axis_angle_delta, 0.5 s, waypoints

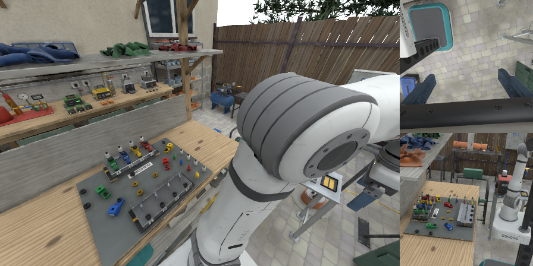R -111 -399 362, 0 0 -100, 0 -100 0, 110. Base. Camera -8 97 728, 65 -49 -58, -60 -80 0

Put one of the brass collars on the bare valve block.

position: 9.1 5.1 -1.6; rotation: -0.05 0.15 0.99 1.4; gripper: 5.8
base: -0.1 0.0 0.0
